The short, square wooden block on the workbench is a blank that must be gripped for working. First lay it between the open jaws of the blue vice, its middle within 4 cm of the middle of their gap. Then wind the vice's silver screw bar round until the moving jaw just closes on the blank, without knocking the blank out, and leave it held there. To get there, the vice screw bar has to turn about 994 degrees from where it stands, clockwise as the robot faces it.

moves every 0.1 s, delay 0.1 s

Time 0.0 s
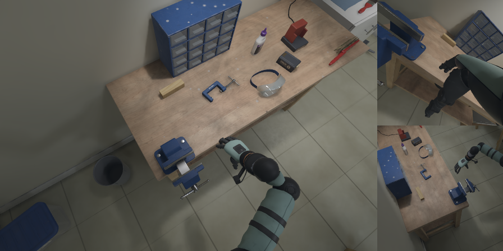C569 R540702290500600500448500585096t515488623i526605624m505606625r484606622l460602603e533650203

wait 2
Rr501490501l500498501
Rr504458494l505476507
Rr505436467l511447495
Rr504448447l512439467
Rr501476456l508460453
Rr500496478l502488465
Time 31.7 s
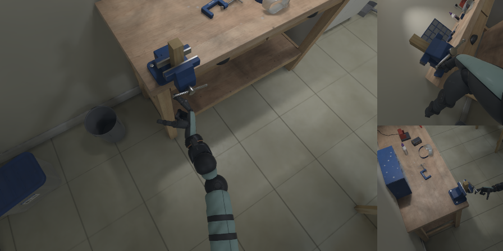C569 R480656323412496548547508588096t515488623i526606624m505606625r489540566l473538559e523651194

R505508495
R511510486i500504498
R516509476i500499500
R519506470
R519504470
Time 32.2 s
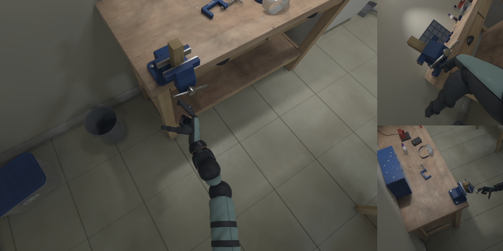C569 R484660317412496548547508588096t515488623i526606624m505606625r489540566l473538559e523651188

R513502480i500502499
R505500493
hold
hold
hold
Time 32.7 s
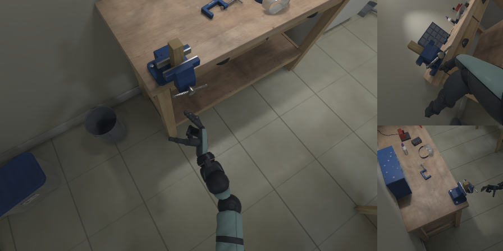C569 R490661308412496548547507588096t515488623i525601626m505606625r489540566l473538559e522651180

hold
R500500500
hold
hold
hold
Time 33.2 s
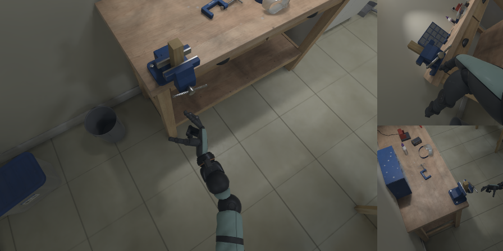C569 R490661308412496548547508588096t515488623i525601626m505606625r489540566l473538559e522651181

hold
hold
hold
hold
hold
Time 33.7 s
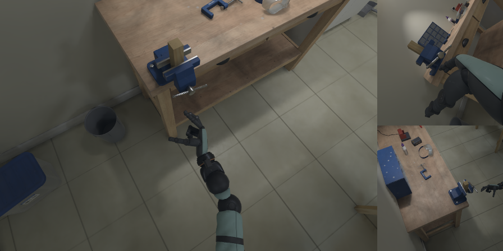C569 R490661308412496548547508588096t515488623i525601626m505606625r489540566l473538559e522651181

done
